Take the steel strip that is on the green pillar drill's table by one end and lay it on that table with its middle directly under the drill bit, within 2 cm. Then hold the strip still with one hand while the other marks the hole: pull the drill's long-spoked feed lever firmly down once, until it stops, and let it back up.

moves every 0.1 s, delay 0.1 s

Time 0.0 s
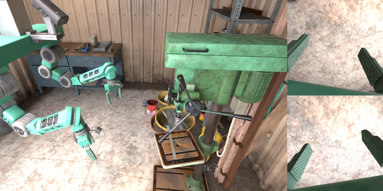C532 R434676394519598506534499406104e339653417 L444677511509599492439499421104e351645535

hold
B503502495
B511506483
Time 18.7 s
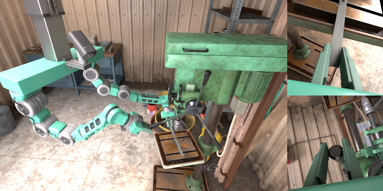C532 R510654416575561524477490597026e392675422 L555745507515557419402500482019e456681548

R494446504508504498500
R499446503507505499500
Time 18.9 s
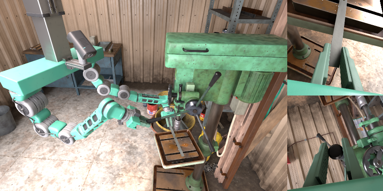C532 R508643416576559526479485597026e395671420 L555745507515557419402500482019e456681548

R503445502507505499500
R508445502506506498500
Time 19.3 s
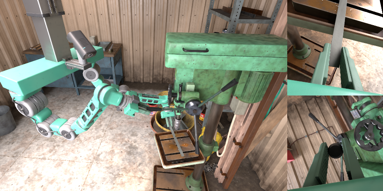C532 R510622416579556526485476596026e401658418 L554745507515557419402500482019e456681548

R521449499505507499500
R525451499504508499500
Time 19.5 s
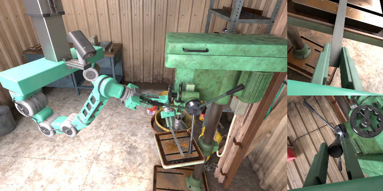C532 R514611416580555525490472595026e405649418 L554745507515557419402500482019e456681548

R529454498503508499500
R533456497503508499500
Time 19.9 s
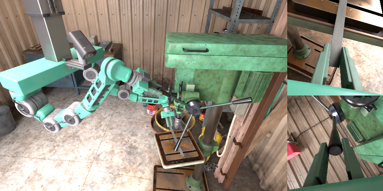C532 R524595415582554520499468595026e410634418 L554745507515557419402500482019e456681548

R541466496501509499500e514447507 Le500501500
R539473496500508499500
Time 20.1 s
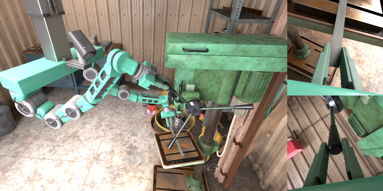C532 R534586414583554514506466594026e415618420 L555745507515557419402500482019e455681548

R533480496499506499500
R525486497499505499500
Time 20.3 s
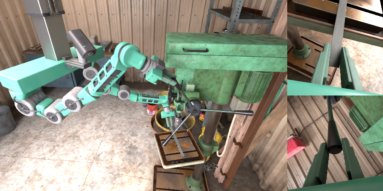C532 R540581413584554511510466593026e416608421 L555745507515557419402500482019e456681548

R518491498
R510496499498502499500
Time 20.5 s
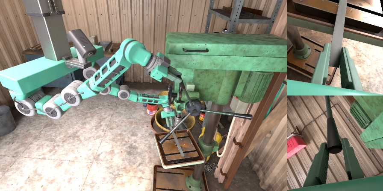C532 R543580413584554509512466593026e416604422 L555745507515557419402500482019e456681548

R504498500
hold
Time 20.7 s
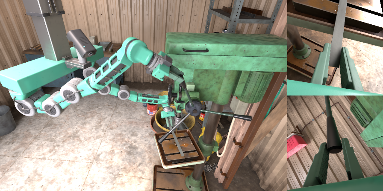C532 R545579412584553508512466593026e416600422 L554745507515557419402500482019e455681548

hold
R502499500499500500519 L501500500500500500519
hold
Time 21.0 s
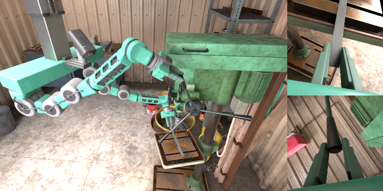C532 R545579412584553508512466593026e416600422 L554745507515557419402500482019e455681548

hold
hold
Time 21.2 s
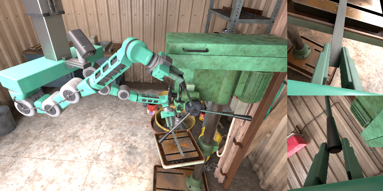C532 R545579412584553508512466593026e416600422 L554745507515557419402500482020e456681548

hold
hold
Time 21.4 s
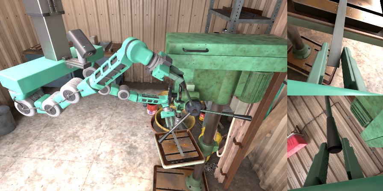C532 R545579412584553508512466593030e416600422 L555745507515557419402500482034e455681548

hold
R499500500 L499500500
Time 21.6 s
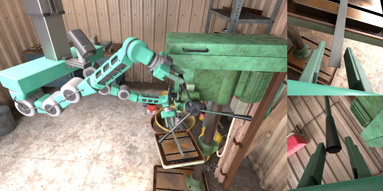C532 R545579413584553508512467593045e416600422 L555745508515557419402500482038e456681548

R498499500500500500540 L500498500500500500540
R492496499500500500540 L499491504500500500540
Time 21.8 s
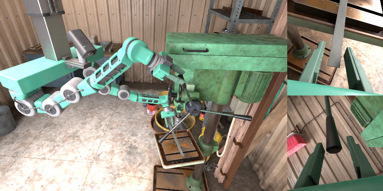C532 R545579413584553508512467593045e416600422 L555745507515557419402500482038e455681548

R485492498500500500540 L498483509499500500540
R476489498500500500540 L496473513499500500540
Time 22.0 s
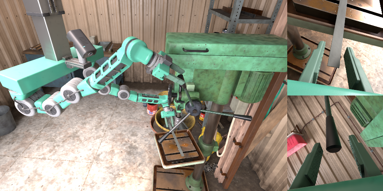C532 R544578412584553508512467594058e416601422 L555744508515557419402500482038e455681548

R469488499500500500538 L494467515499500500540
R463489499 L492460516498500500540
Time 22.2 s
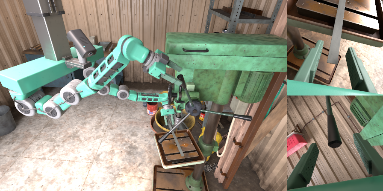C532 R538575412584553508512467594080e414605421 L553737511515557419402500482054e452681549

R460491499 L491458516498500500540
R460495499 L490458514498501500536
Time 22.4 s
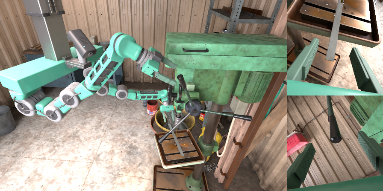C532 R530573412585553508512467594098e412609421 L552729514515556418402500482072e449681550

R462499500 L491462513498501500500
R469502500 L492469510498501500500
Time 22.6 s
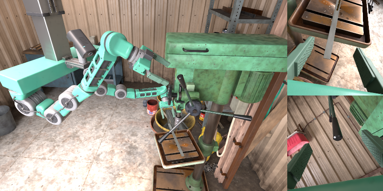C532 R524572411585553508512467593104e411611420 L550722517515555418402500482086e448681551

R477503500 L494475507
R487503500 L496486503499500500500
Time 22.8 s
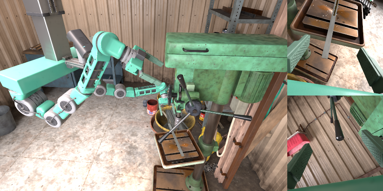C532 R516573411585553508512467593104e408616420 L548714519515554417402500482104e446679552

hold
L500500500
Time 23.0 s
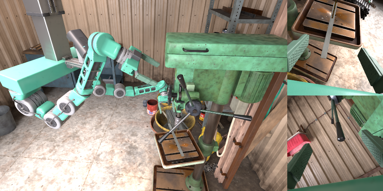C532 R514573411585553508512467594104e408617420 L548712520515554417402500482104e446679552

hold
hold
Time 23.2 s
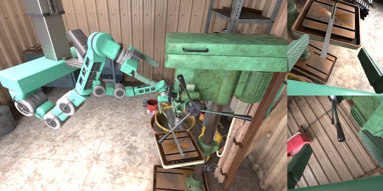C532 R514573411584553508512467594104e408617420 L547712520515553417402500482104e446679552

hold
hold
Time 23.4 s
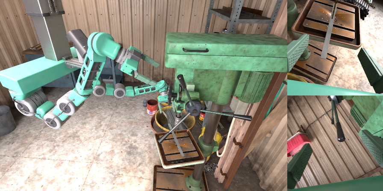C532 R514573411584553508512467593104e408617420 L548712520515553417402500482104e446679552

hold
hold
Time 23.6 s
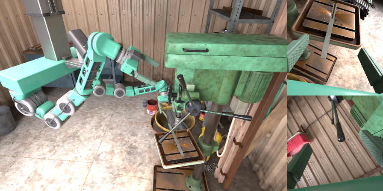C532 R514573411584553508512467593104e408617420 L547712520515553417402500482104e446679552

hold
hold
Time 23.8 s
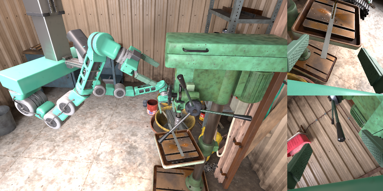C532 R514573411584553508512467593104e408617420 L548712520515553417402500482104e446679552

hold
hold
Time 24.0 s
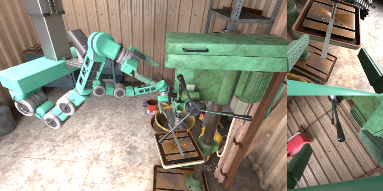C532 R514573411584553508512467593104e408617420 L548712520515553417402500482104e446679552

done
